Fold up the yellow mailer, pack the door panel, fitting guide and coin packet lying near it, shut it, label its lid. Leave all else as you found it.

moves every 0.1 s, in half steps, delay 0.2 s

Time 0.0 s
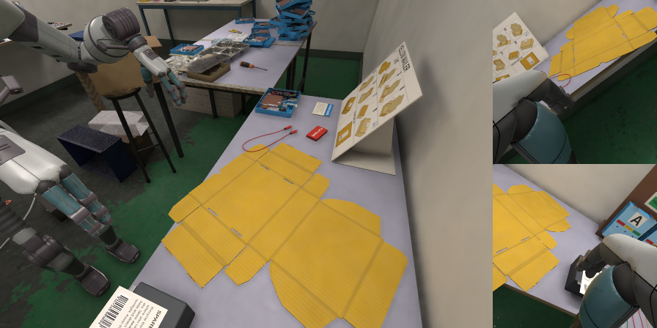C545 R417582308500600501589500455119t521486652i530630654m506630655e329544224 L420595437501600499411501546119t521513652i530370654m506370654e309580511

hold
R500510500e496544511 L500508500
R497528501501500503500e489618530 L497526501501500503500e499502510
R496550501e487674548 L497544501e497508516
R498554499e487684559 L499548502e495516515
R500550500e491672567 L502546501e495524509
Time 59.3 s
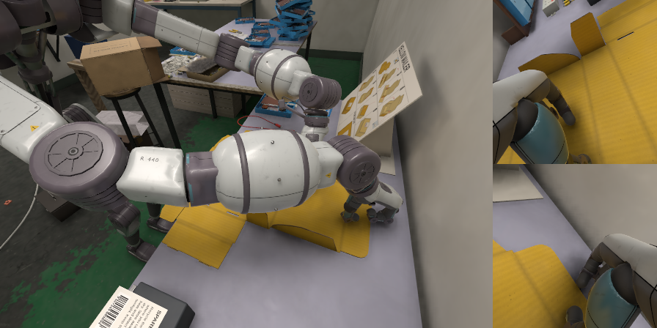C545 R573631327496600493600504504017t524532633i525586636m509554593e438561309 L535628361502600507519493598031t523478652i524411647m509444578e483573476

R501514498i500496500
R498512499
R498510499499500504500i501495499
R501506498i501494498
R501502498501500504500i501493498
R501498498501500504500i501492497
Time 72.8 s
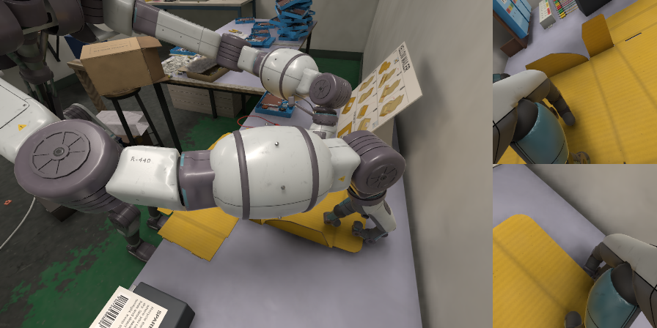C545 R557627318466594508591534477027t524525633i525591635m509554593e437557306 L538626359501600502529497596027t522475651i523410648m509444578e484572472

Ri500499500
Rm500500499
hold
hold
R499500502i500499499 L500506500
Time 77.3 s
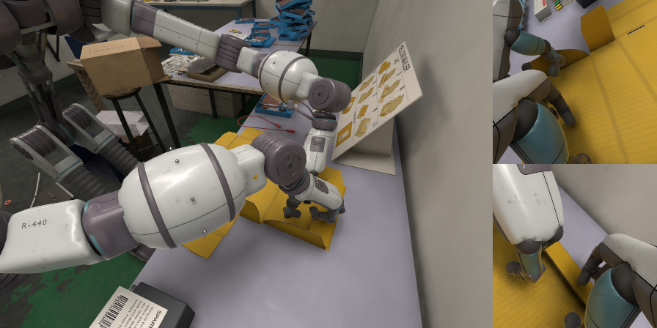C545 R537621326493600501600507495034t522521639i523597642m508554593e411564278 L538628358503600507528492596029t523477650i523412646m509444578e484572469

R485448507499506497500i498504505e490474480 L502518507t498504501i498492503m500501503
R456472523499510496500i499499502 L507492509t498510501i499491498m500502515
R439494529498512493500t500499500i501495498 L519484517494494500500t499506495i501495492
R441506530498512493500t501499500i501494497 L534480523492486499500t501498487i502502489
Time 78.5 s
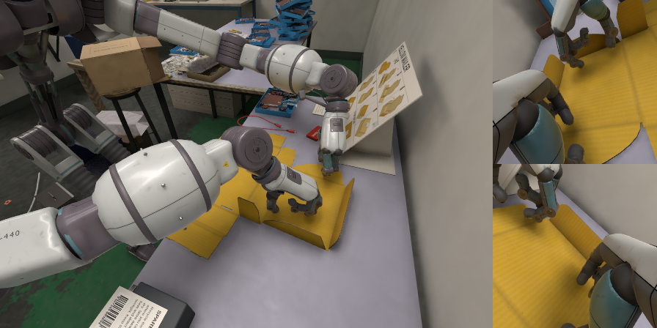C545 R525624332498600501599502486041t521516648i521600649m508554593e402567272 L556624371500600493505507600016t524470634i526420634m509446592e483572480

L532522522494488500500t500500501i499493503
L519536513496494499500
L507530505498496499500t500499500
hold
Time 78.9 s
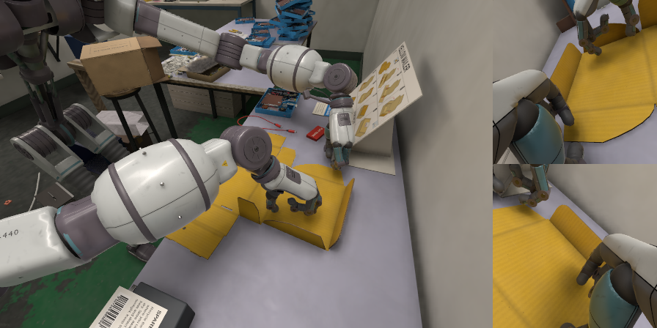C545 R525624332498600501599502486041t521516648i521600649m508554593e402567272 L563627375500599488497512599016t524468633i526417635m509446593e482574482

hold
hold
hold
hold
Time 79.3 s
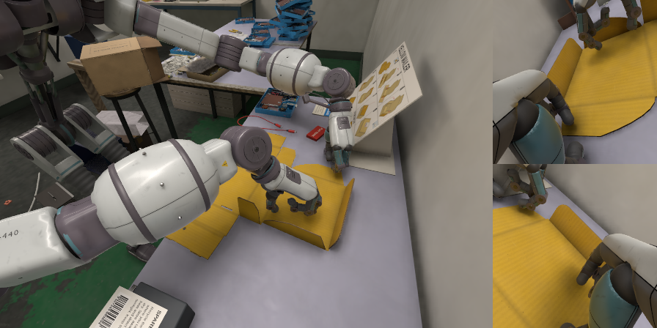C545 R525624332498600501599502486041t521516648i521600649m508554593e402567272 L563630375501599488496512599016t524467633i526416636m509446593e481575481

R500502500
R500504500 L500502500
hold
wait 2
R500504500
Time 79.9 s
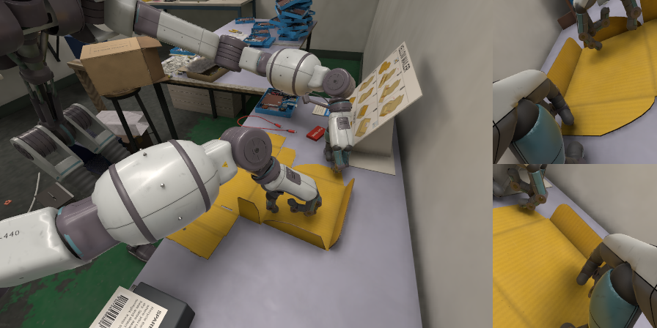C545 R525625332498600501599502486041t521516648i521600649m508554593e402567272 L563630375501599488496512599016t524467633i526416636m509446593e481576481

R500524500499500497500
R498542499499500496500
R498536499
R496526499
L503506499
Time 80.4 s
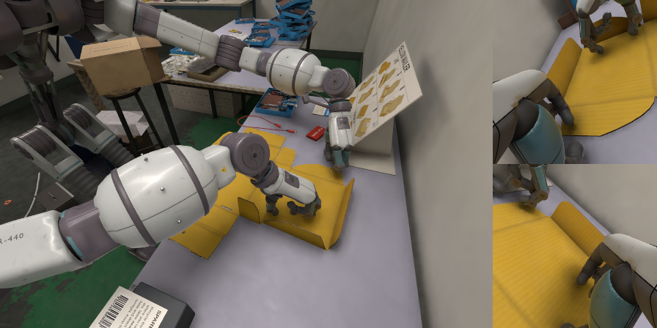C545 R525628332500600501599500486040t521516648i521600649m508554593e401570273 L563629375501599488496512599016t524467633i526416636m509446593e481575481

Rt501498500
hold
R498530499t502498500 L503508499500502500500
R498532499i500501501 L501516498
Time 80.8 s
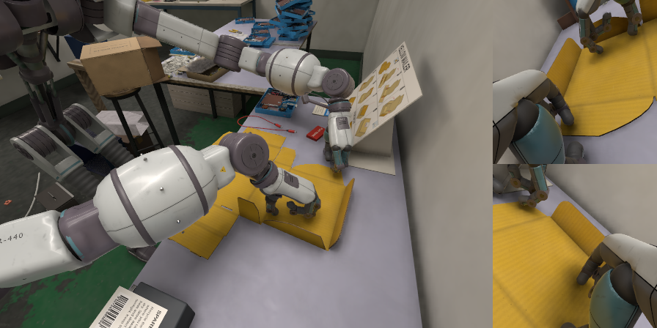C545 R525628332500600501599500486041t521516648i522600648m508554593e401570273 L563630376501599488496512599016t524467633i526416636m509446593e481576481

R498536499 L501522496
R498538499 L502522494
R498540499499500502500 L498514487
Rt503498501 L494512481
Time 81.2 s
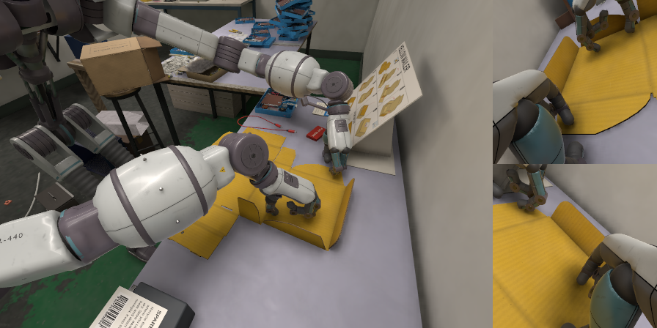C545 R525628332501600501599499486041t521516647i522600648m508554593e401570273 L562632375501599488497512599016t524467633i526416636m509446593e480577481

L495512483
R499542497 L501512492
hold
Lt501501501
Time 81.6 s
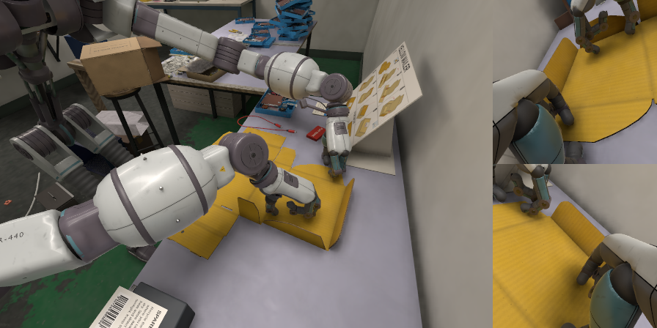C545 R525628332501600500599499486041t521516647i522600648m508554593e401570273 L561632373501599488497512599015t524467633i526417635m509446593e480577479

Rt504498501 L503512497
L502512494
R498542499 L501512492t501501502
Ri500502502 Li499499500
Rt504498501
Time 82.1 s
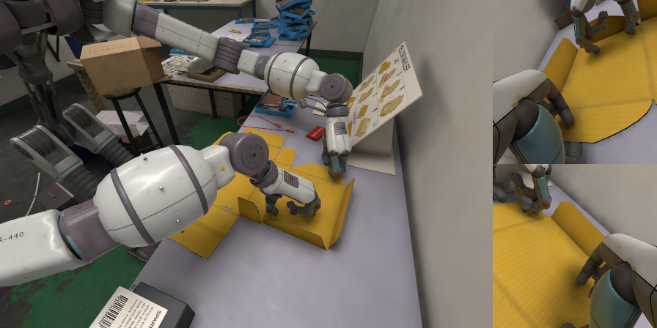C545 R525628332500600500599500486041t521516647i522600648m508554593e401570273 L561632373501599488497512599016t524467633i526417635m509446593e480577479

hold
Lt501500501i500501500
Rt505497501
Ri500503501 L502514494
Rt505497500 L500514494
L500514494
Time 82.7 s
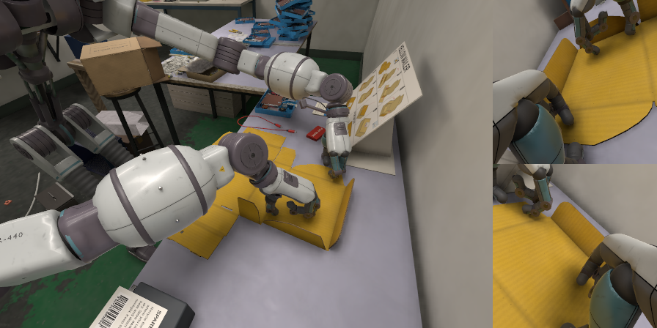C545 R525627332501600500599499487041t521516648i521600649m508554593e401570273 L561632372501599488497512599016t524468633i525416635m509446593e480577479

Lt502499501
Ri500504500
Rt505499500
hold
Rt506499500 L502514494t503499501
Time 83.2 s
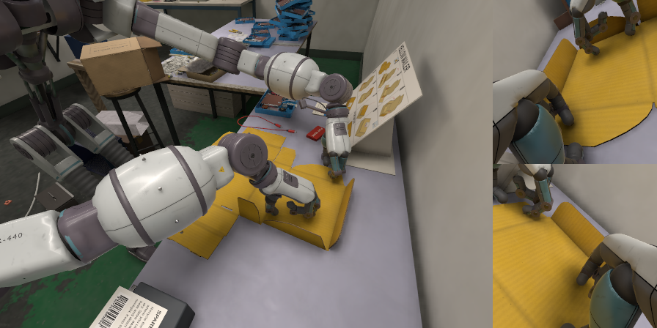C545 R525628332501600500599499487041t521515647i521600649m508554593e401570273 L560632372501599488497512599016t523468633i525417635m509446593e480577479

L501514492
Rt506500501 L499514491t503498501
hold
Rt506501500i500503502 Lt503497500
Lt504497500
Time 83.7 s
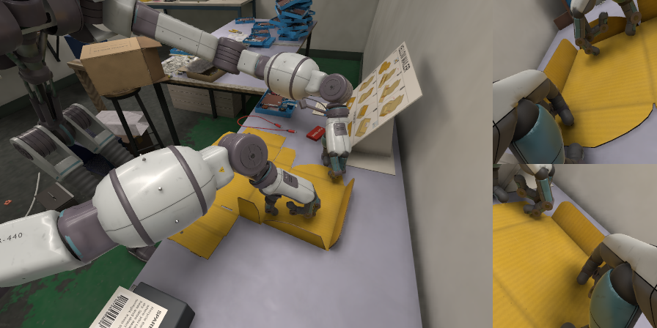C545 R525628332501600500599499487041t521516646i521601648m508554593e401570273 L560632371501599488497512599017t523469634i525417635m509446593e481577479

L501514492t504496500
Rt505501500 L500510489
L498504487t504496499
Rt504501500i501502502 L496496486t504495499e503492503
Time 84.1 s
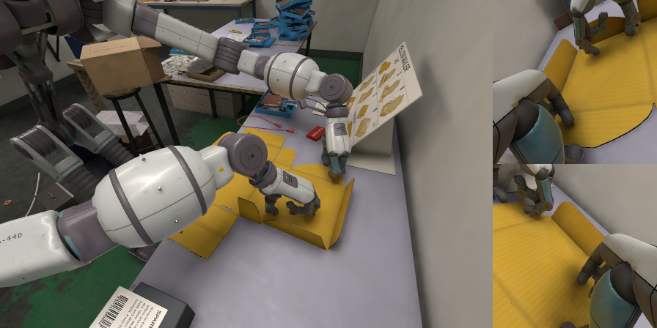C545 R525628332501600500599499487040t522517646i521601649m508554593e401570273 L560632371501599488497512599017t523469634i525417635m509446593e481577478

L496486486t505494498
L494472481t505493497
Rt503502500 L488464473t505492497
Rt502502500i500504501 L481460459t506491496
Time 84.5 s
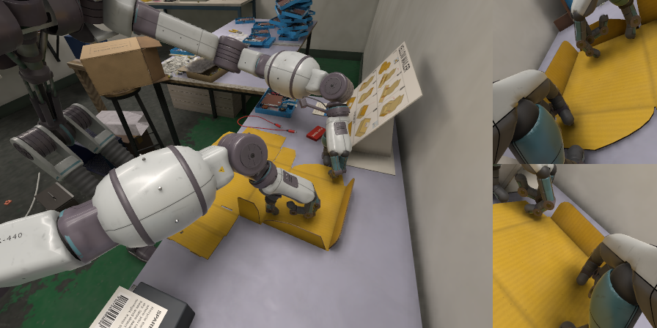C545 R525628332502600500599498487040t522517647i522600649m508554593e401570273 L560629371501599488497512599019t523471635i525417635m509446593e481575479

L474466446t506490496
Ri501504501 L470486436t506490496
L470508434t505492498
Rt502500500 L474528442
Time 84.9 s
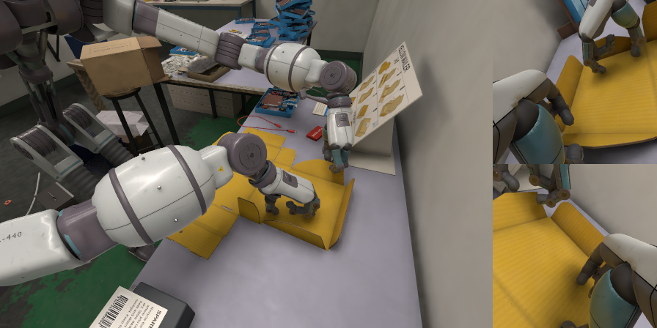C545 R525628333502600500599498486039t522518647i521601649m508554593e401570273 L557620366501599488497512599016t524468632i525417635m509446593e483573478

R501544498t501499500 L478540450t501500501e495514477
Rt500499500i500502501 L484554462t499503502e492518480
R501544498 L491562471t498506504e490522481
L497548484t497507504
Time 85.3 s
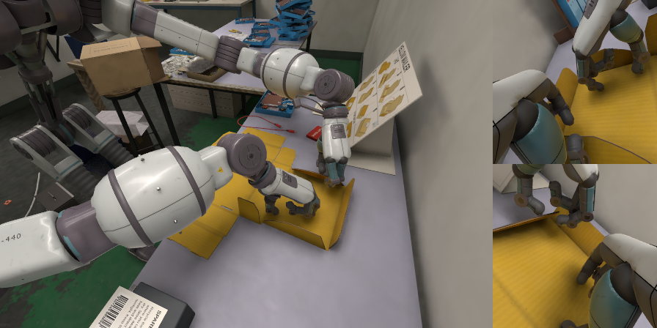C545 R524628332502600500599498486039t522518646i522601649m508554593e400570273 L551622353501599488497512599007t529459629i525417635m509446593e482575472

L503522492t497506503
Lt497505503
L504510499t498504502
Rt500500501
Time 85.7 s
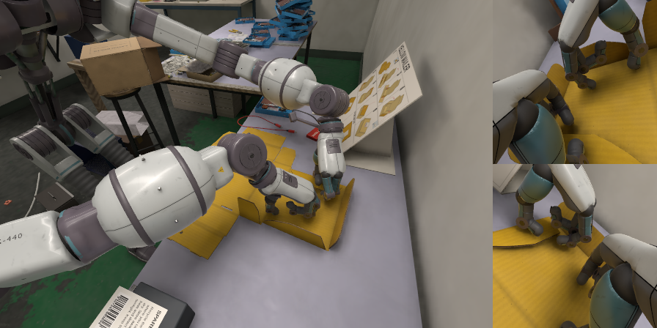C545 R525628332502600500599498486040t522517646i521600649m508554593e401570273 L549629350501599488497512599014t526465633i525417635m509446593e481578470

Rt500500501 Lt499503501
Rt500501500
Rt499500500 L508488503t499502500
L509448512
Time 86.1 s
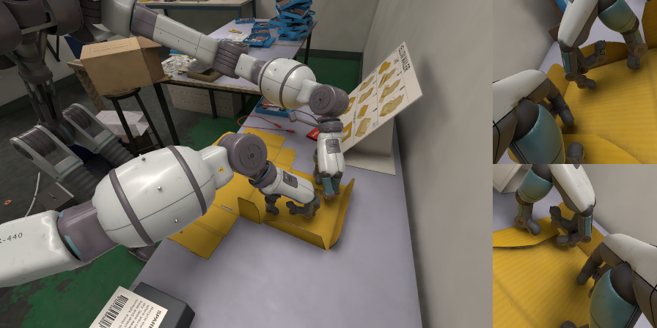C545 R525628333501600500599499486039t522517647i521601649m508554593e401570273 L549629350501599488497512599016t524468634i525417635m509446593e481578470

L508424524500502500500
L504428537499504502500t500499500
L494454553499510502500e504480554
L485480573501516503500t501498499e495488568
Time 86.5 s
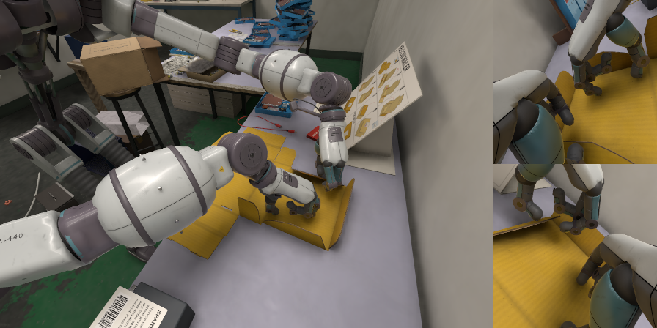C545 R525628333502600500599498486039t521517646i521600649m508554593e401570273 L549619353501599488497512599018t523470634i525417635m509446593e483574474

L477500588501520503500e488498574
L475508595501522503500e481502576
L474512597501522503500e480502576
L475510595501522504500e479500571
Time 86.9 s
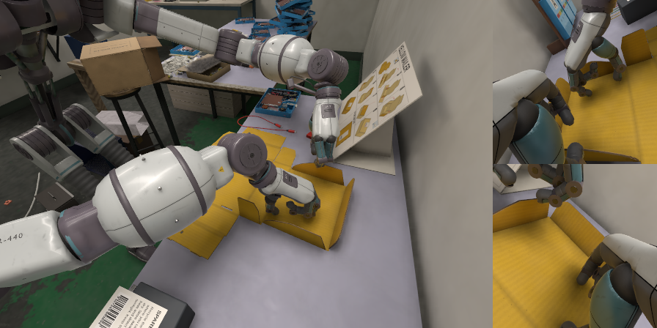C545 R525628333502600500599498486039t521517646i521600649m508554593e401571273 L545612367501599488507512599016t524468633i525417635m509446593e482572487

L475514593501524504500e479500565
L479514588501524504500e479496558
Ri501504501 L483530572501518503500
L491550550501510503500
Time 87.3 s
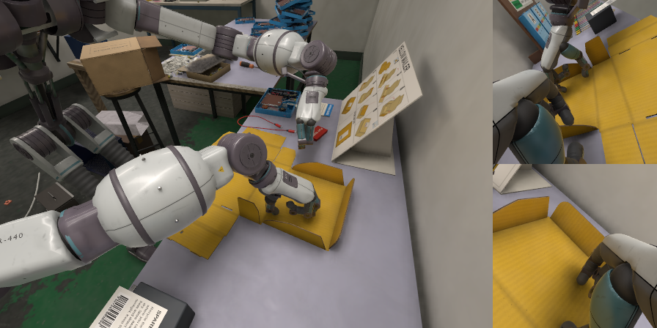C545 R525628333502600500599498486039t521517646i521601649m508554593e401571273 L538613387499599488522512597016t524468633i525417635m509446593e477572503

L498574529
Rt499500500 L506584513501502503500
Ri501503501 L506576502
L505550498
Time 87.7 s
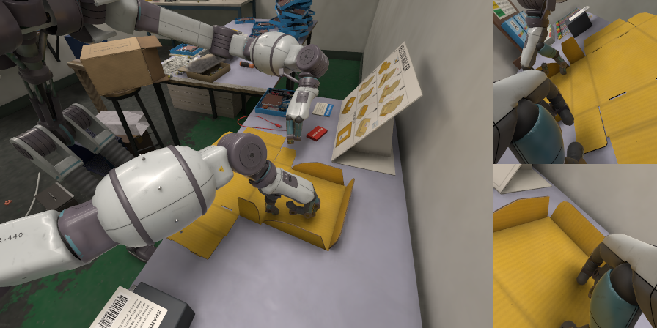C545 R525628333502600500599498486039t521518646i521601649m508554593e401571273 L534623399497599488531512594016t524468633i525417635m509446593e471576510

L505528498
L504520495
L500518489
Ri501503502 L496512482
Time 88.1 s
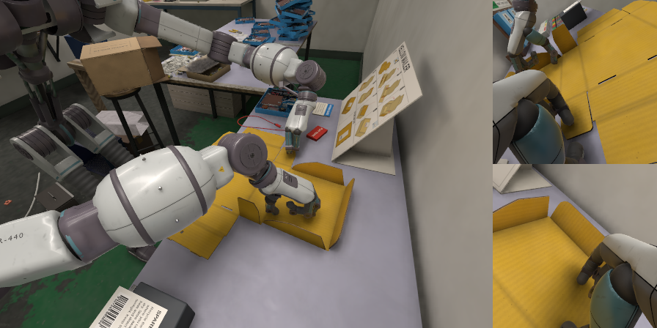C545 R525628333502600500599499486040t521517646i521601648m508554593e401570273 L534631400497599488531512594016t524468633i525417635m509446593e470578508

L496512482
Rt499501500 Li500499500
hold
Lt500500501
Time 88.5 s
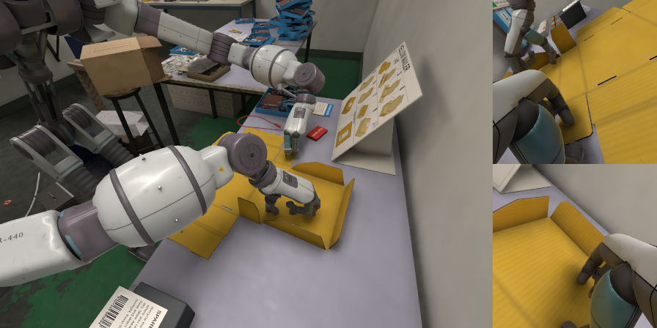C545 R525628333502600500599498486040t521517646i521601649m508554593e401571273 L533632397497599488531512594016t524468633i526417635m509446593e471579507

Lt500500501
L504510495
Rt500501500 L503512492t500500501e502496501
L501512492
hold
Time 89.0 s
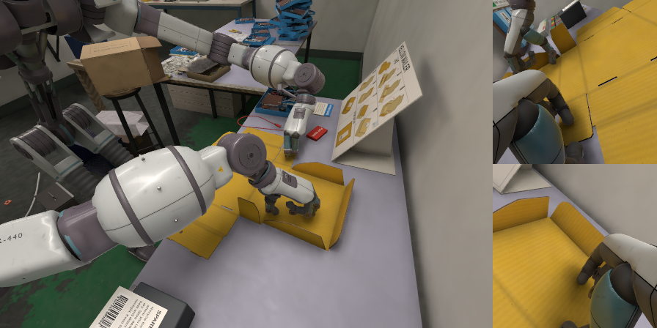C545 R525628333502600500599498486039t521518646i521601649m508554593e401571273 L533632397497599488531512594016t524467633i526416635m509446593e471579507

Lt500500501
hold
Lt500500502
Rt500502500
L502512494
hold
Rt500501500 Lt501500501
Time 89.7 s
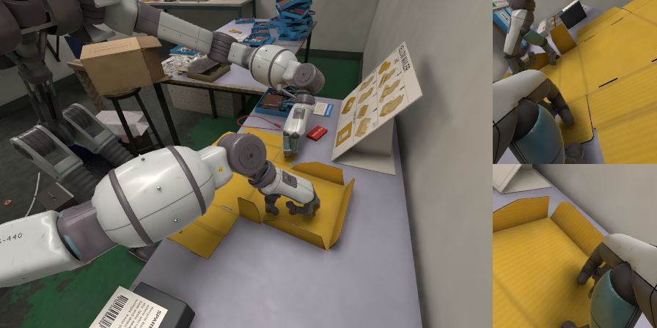C545 R525628333502600500599498486039t521518646i521601649m508554593e401571273 L532632396497599488531512594016t524467634i526416635m509446593e471578507

L504514495
Lt501500500
Ri502502501
hold
L502512494
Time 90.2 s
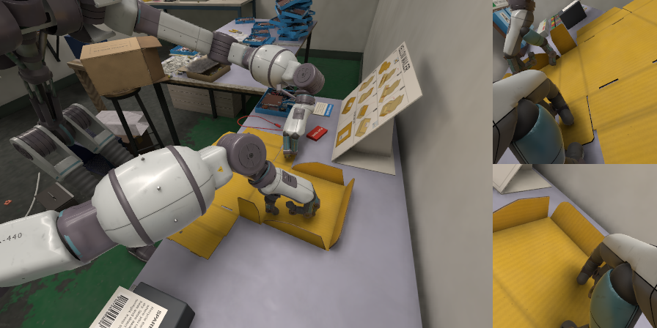C545 R525628333502600500599498486039t521518646i521601649m508554593e401571273 L532632396497599489531512594016t524468634i526416635m509446593e471578507

L503512492
Lt501499500
Ri501501502
Rt499500501 Lt501498500
hold
L500510494
L499506491t501497500
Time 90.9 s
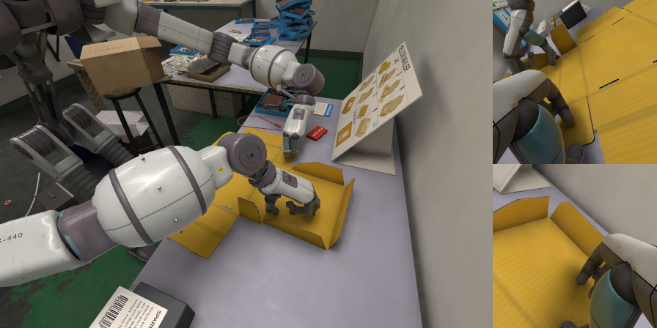C545 R525628333502600500599498486039t521518646i522601649m508554593e401571273 L532632395497599489531512594017t524468633i526416635m509446593e471578507

L500498489
Rt499501500 L500490489
L500480489
L498472487t502494498
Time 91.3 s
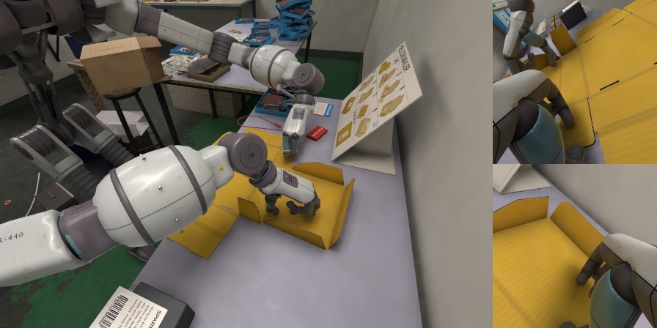C545 R525628333502600500599498485039t521517647i521600649m508554593e401570273 L532631395497599489531512594019t524470635i526416635m509446593e471578507

Ri501503501 L495464479t502493497
Rt498501500 L489458471
L484456460t502492497
L478460450t502491497
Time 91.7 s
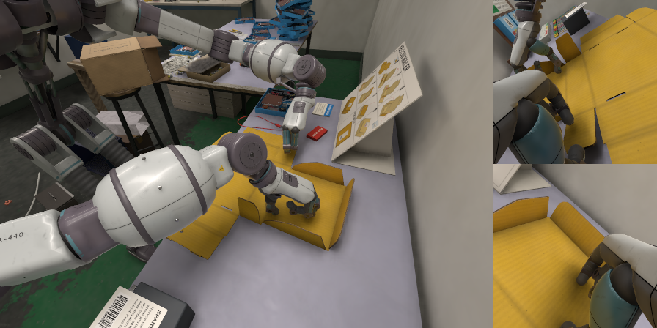C545 R525628333502600500599498485039t521517647i521600649m508554593e401570273 L531624393497599488531512594019t524471635i526416635m509446593e472576507

Rt498500500 L472470441e514492479
L471484437t501492498e513496475
L470498434t501495500e509504469
L472508435t500499502e506512466
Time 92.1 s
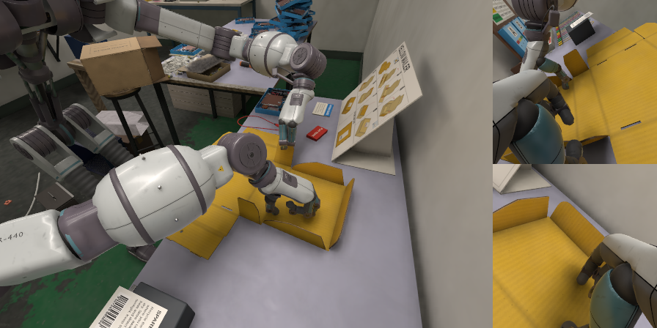C545 R525628333502600500599498485039t521518646i521601649m508554593e401571273 L526613384497599489531512594012t525464630i526416635m509446593e475574504

L473520438t500503504e503514467
L474532442t499505504
L476544449t499507504
L482556455t499509504
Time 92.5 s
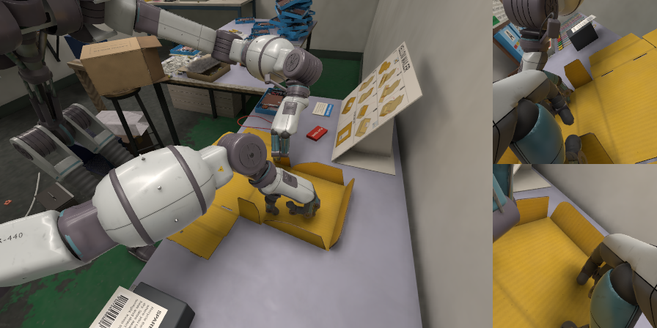C545 R525628333502600500599498485039t521518646i521601649m508554593e401570273 L518614370497599489531512594008t525459630i526416635m509446593e477576496

Rt498499500i502503500 L487566466t499510504
L492574476t499512505
Ri502502501 L498564487t498513505
Rt498499501 L503536492t499508502
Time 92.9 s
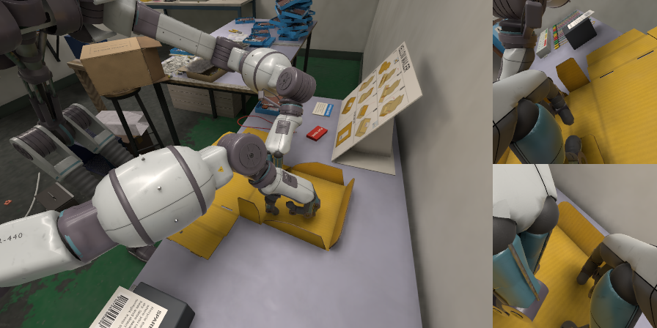C545 R525628333502600500599498485039t521518646i522601648m508554593e401571273 L514623362497599489531512594011t525462632i526416635m509446593e476580491

hold
Rt498500501 Lt500501500
hold
R501542496t498500500i501502502 L508506496t500498499
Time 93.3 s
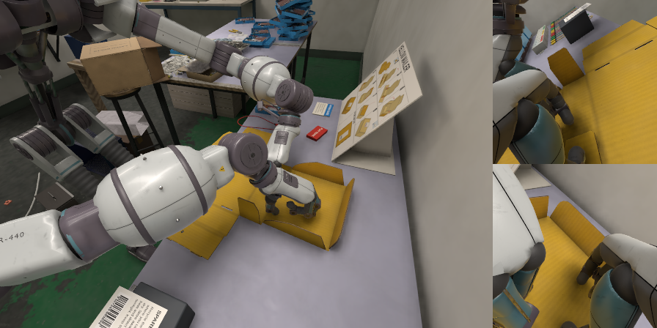C545 R525628333501600500599499485040t521517646i522601648m508554593e401570273 L514629362497599488531512594021t523473635i526416635m509446593e475583490

R506542496 L513506494t500497499 B497500500
R513544492t498501500 L518506491t500496498 B493500500
R519544490i501504502 L522506491t500496498 B489500500
R521544488 L527504490 B487500500
R523544489t498502500 L529506489 B487500500
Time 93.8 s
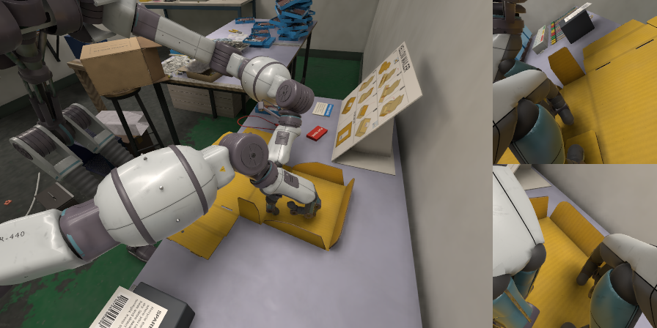C545 R525628332501600500599499485040t521516646i522599648m508554593e401570274 L514629361497599488531512594019t524470634i526416635m509446593e474583489

R521544488t498502500i501504502e513504511 L527506488 B488500500
R518544491 L523508489t501500500 B490500500
R511544493 L517508493t501501500e507492492 B493500500
R506544496
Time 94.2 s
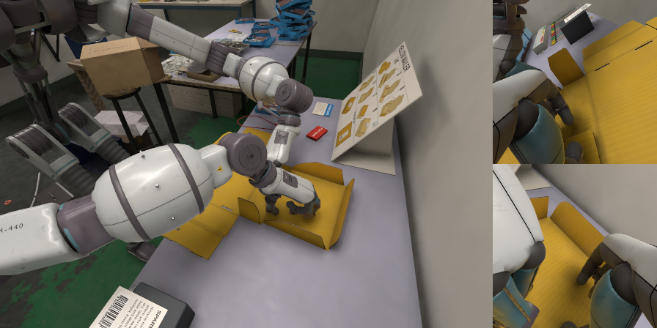C545 R525628333502600500599498485039t521517646i521601649m508554593e398570277 L514629362497599488531512594016t524467632i526416635m509446593e470582487

L510506497
hold
hold
Rt499500500i502503501
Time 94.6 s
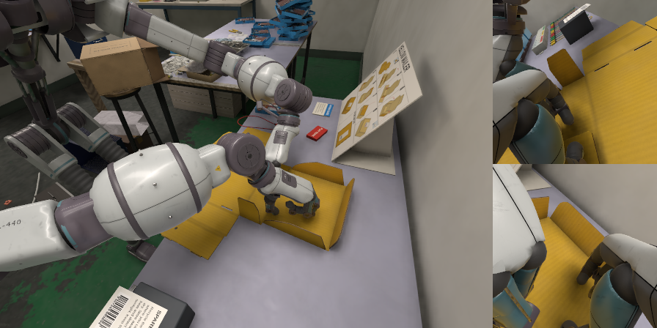C545 R525628333502600500599498485039t521518646i521601649m508554593e397569278 L514629362497599488531512594017t524468632i526416635m509446593e469581486

hold
Lt499500500
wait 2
L509466512t500506501i499496500
R501540498t498499502i501505504 L510426525t500511503i499492500
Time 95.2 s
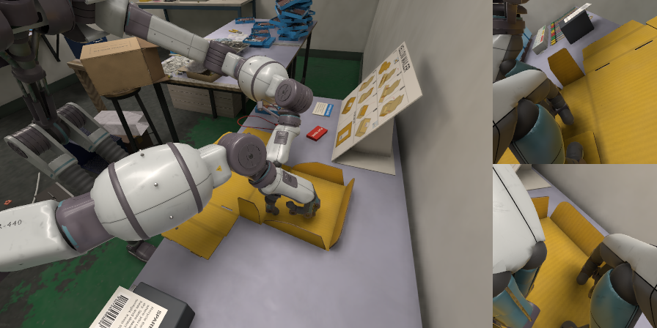C545 R525628333502600500599498485039t521518646i522601649m508554593e398569278 L514629362497599488531512594017t524468632i526416635m509446593e470581486

R498514499t500499503 L510412531t499511506i498490504
R490486503t500501501i501501498 L503432527t496509511i497490510
R463476514499500502500t503504493i502496490 L499448521504500501500t498506511i498494511e509470522
R434470530499500496500t503508485i502490484 L488462517504502499500t499504508i499497507e509472518
